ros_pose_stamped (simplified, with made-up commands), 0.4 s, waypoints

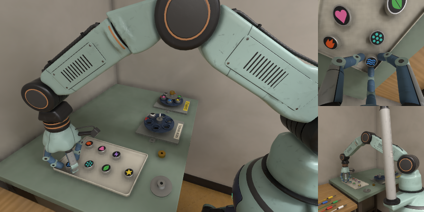R 554 247 23, 0 0 -100, -22 97 0, 36, tips 0 -26 146, 22 13 146, -23 13 146. Base. Camera 171 424 456, 38 -77 -51, -88 -47 7
pose: {position: {x: 0.5539, y: 0.2471, z: 0.0227}, orientation: {x: -0.112, y: 0.994, z: 0.002, w: 0.001}}
gripper: {position: 0.0359}
thumb: {thumb_x: 0.0000, thumb_y: -0.0257, thumb_z: 0.1462}
index: {index_x: 0.0224, index_y: 0.0130, index_z: 0.1463}
middle: {middle_x: -0.0226, middle_y: 0.0133, middle_z: 0.1459}
base: {forward: 0.0000, left: 0.0000, turn_left: 0.000}

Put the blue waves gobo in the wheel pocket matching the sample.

pose: {position: {x: 0.5539, y: 0.2471, z: 0.0217}, orientation: {x: -0.113, y: 0.994, z: 0.002, w: 0.001}}
gripper: {position: 0.0119}
thumb: {thumb_x: 0.0000, thumb_y: -0.0181, thumb_z: 0.1462}
index: {index_x: 0.0153, index_y: 0.0094, index_z: 0.1463}
middle: {middle_x: -0.0180, middle_y: 0.0102, middle_z: 0.1460}
